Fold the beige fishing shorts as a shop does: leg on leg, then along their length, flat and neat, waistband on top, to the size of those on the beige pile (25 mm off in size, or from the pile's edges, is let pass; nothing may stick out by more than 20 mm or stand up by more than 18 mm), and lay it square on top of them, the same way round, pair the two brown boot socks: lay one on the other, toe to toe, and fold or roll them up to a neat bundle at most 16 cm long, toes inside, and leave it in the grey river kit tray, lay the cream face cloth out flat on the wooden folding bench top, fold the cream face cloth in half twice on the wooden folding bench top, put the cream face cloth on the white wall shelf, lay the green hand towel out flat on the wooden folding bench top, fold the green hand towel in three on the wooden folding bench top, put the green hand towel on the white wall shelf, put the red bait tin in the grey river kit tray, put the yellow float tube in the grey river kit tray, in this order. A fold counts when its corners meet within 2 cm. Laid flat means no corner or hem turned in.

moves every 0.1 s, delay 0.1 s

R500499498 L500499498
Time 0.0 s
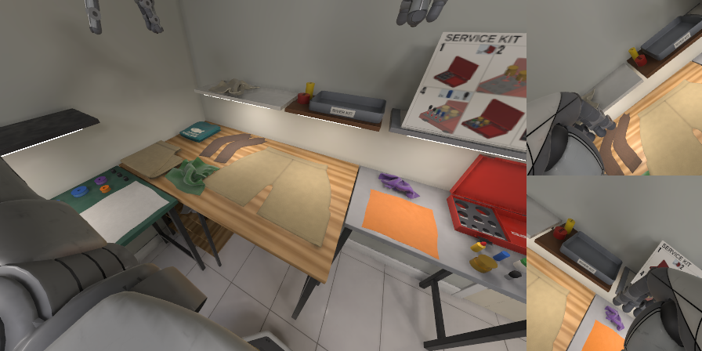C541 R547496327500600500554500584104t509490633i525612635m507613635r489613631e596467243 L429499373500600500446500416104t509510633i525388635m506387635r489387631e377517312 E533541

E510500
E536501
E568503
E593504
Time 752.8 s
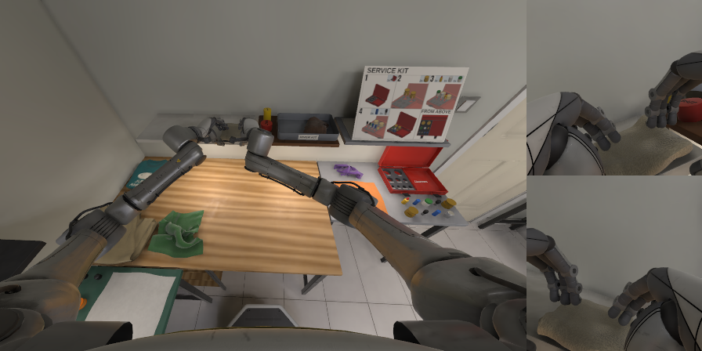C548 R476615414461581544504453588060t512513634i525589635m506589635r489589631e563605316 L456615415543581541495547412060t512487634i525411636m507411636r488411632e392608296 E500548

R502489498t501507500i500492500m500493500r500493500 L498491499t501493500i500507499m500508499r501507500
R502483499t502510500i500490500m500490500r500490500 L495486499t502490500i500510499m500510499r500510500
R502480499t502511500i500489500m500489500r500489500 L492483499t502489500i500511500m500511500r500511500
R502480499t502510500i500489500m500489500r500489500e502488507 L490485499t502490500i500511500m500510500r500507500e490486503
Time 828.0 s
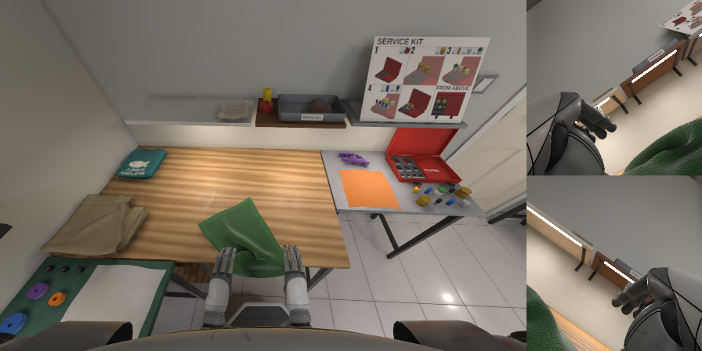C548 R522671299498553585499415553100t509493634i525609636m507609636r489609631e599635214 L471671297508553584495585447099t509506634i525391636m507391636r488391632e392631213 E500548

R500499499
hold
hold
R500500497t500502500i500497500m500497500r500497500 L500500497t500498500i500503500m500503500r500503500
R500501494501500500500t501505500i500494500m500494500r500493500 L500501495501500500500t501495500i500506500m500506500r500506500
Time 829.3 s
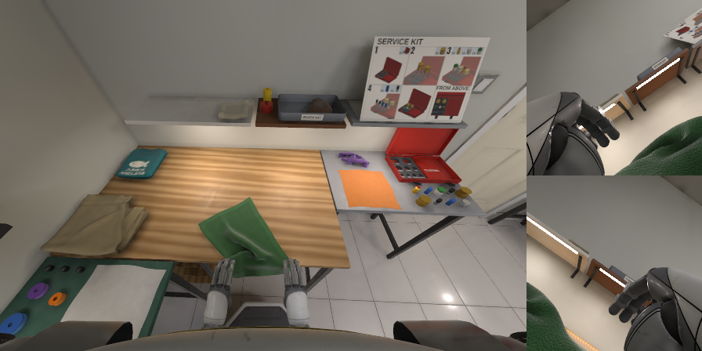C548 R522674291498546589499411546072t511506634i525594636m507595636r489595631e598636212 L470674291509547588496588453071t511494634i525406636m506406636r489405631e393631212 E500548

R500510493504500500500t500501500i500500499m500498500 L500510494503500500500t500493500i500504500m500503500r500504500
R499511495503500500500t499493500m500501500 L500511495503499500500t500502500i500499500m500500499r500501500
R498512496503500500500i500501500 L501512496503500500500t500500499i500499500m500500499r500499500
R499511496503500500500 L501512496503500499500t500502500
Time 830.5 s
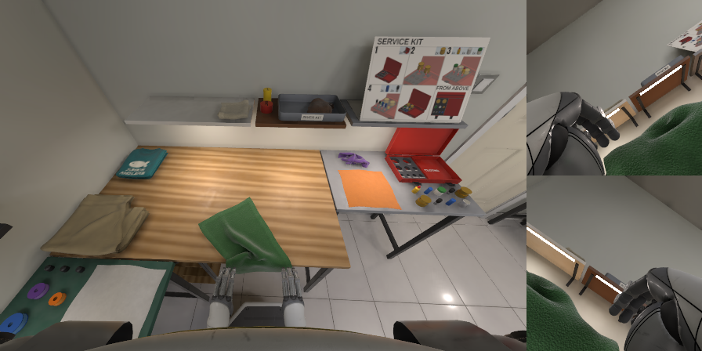C548 R521682288498537593499407537069t512509634i525594635m506594635r489595631e591639214 L471683287509538592497593462069t512491634i525406636m506406635r488406631e400635214 E500548

hold
hold
hold
hold
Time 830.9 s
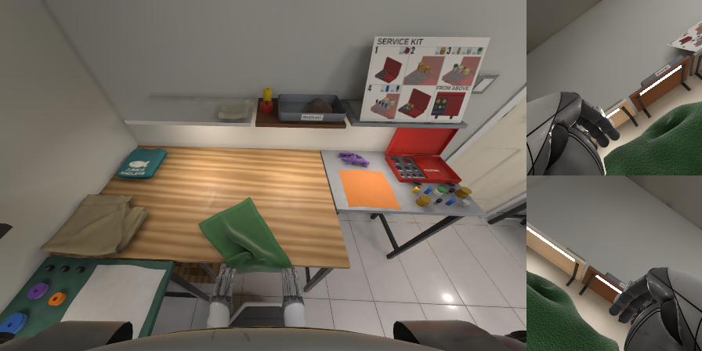C548 R521682287498537593499407537069t512509634i525594635m506593635r489595631e591639214 L471683287509538592497593462069t512491634i525406636m506406635r488406631e400635214 E500548

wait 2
R500501501t500498500i500501500m500502500r500501500 L500501502t499504500i500497499m500497500r500497500
R501502503 L500502504t499507500i500493499m500493500r500493500
R501502504 L501502505t498510500i500490499m500490500r500490500
R500502504i500501500 L501501505t498509500i500490500m500491500r500491500
R500502504 L501501505
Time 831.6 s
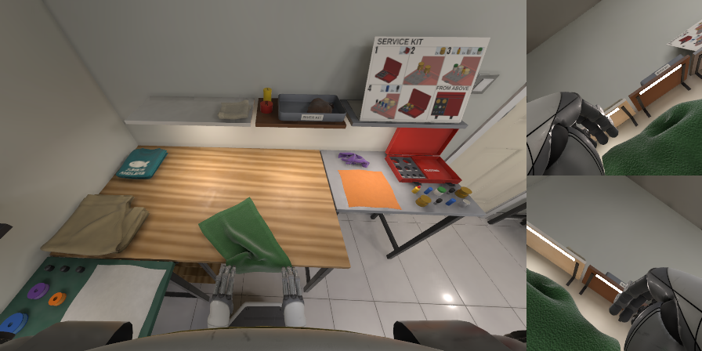C548 R521683288498537593499407537072t511507634i525594635m507595635r489595631e591639215 L471684289509538592497593462082t511498634i525400635m506399635r488399632e400635215 E500548

R501502504 L500502504
R501502504 L500502504
R500502504 L501501505
R500502504 L501501505
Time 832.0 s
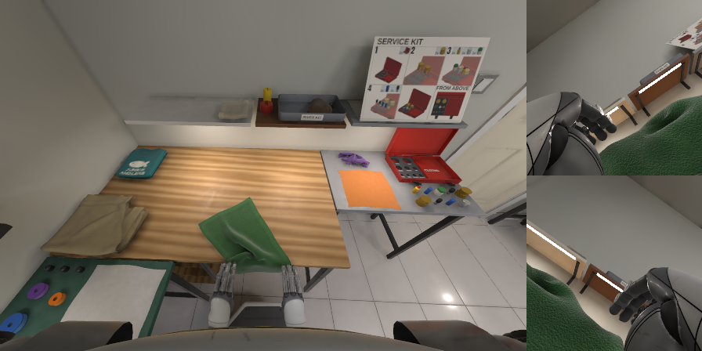C548 R521684290498537593499407537072t511507634i525595635m507595635r489595631e591639216 L471685291509538592497593462094t510504634i525393635m507394635r488394632e401636216 E500548

R500502504 L501502505
R501501506 L501501507
R501500508 L501500509
R501500508 L500499509
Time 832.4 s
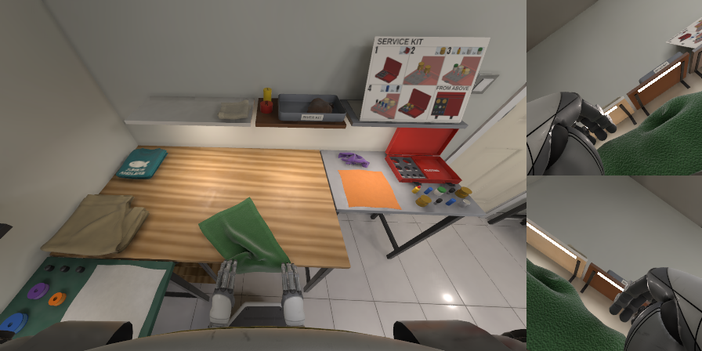C548 R521685292498537593499407537072t511507634i525595635m507595635r489595631e590640218 L471685293509538592497593462094t510504634i525393635m507394635r488394632e401637218 E500548

R501500508 L500499510
R501499509 L501499510
R501499509 L501500510
R501499508 L501500509
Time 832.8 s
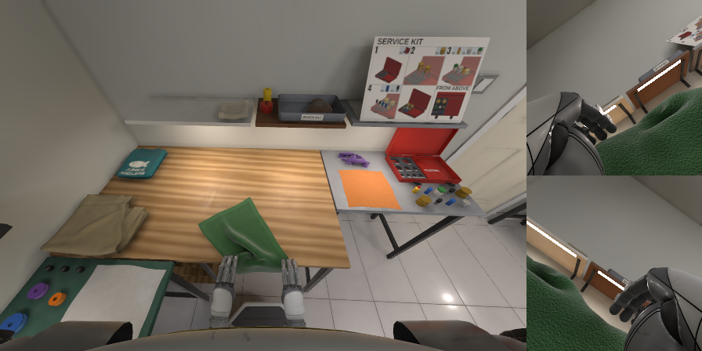C548 R521685296498537593499407537072t511507634i525595635m507595635r489595631e590640220 L472685298509538592497593462094t510504634i525393635m507394635r488394632e402637221 E500548

R501500508 L501500509
R501499508 L501500509
R500499508 L501499509
L501499506
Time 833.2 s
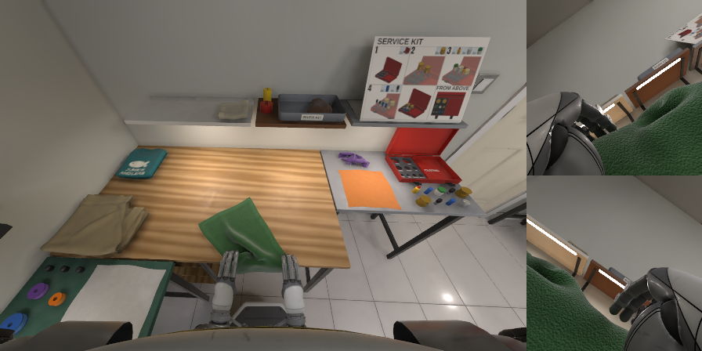C548 R522685300498537593499407537072t511507634i525595635m507595635r489595631e590640222 L472685302509538592497593462094t510504634i525393635m507394635r488394632e402638223 E500548

R500500501
hold
hold
hold
hold
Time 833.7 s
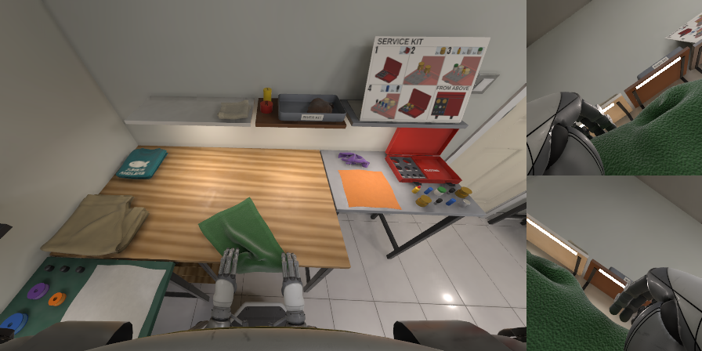C548 R522685301498537593499407537072t511507634i525595635m507595635r489595631e590641223 L472685303509538592497593462094t510504634i525393635m507394635r488394632e402638224 E500548

R500498499t500503500i500496500m500496500r500497500 L500499499t501496500i500505500m500504500r500503500
R500497498t501504500i500495500m500495500r500495500 L500498498t501493500i500508500m500508500r500506500
R500497498t501504500i500495500m500495500 L500497497t502490500i500510500m500511500r500509500
R500497498t500504500i500497500m500499500r500495500 Lt502490500i500510500m500511500r500510500
R500496498t501517499i500490500m500495500r500494500 L500498498t501495500i500506500m500505500r500510500
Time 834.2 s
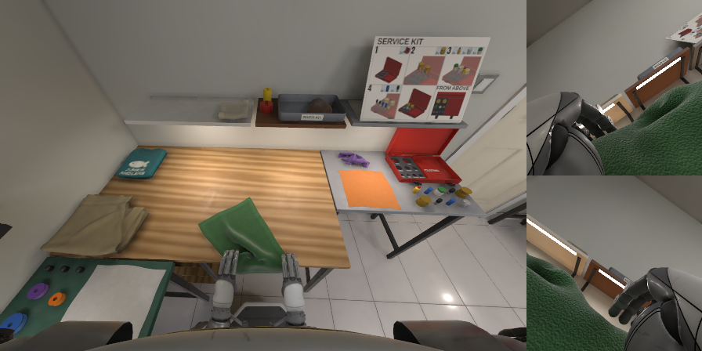C548 R522684301498537593499407537064t512510634i525590635m506591635r489591631e591640222 L472685303509538592497592462079t511497634i525401635m506402635r488400632e402638223 E500548

R500496498t500501500i500499500m500499500r500499500 L500497498t501495500i500506500m500505500r500504500
R500497498i500502500r500502500 L500497498t500492500i500505500m500502500r500505500
R500497498m500502500 L499497498t502474497i499514499m500508499r500505500
R500496497r500502500 L499498498t504459491i499523497m500513498r500507500
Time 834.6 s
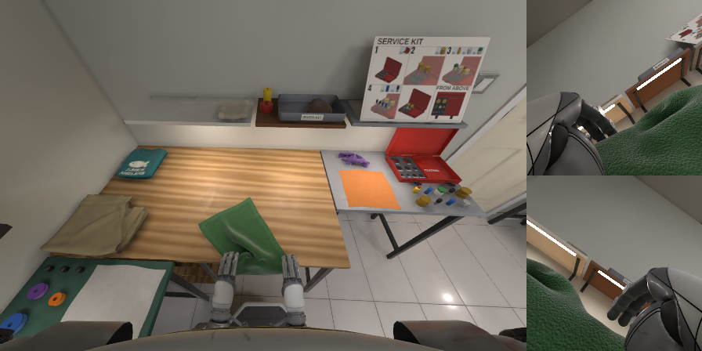C548 R522683300498537593499407537057t513515634i525587635m506589635r489588631e591640222 L472684302509538592497592462063t512489634i525410635m506409635r488408632e401637223 E500548

R500496495 L500498498t502469492m500513498r500508500
R500495494 L500495498t501483496i500510498m500510499r500509500
R500495495 L500493500t499496500i500503500m500505501r500510500
R500495497 L500493498t499497500i500501501r500510500
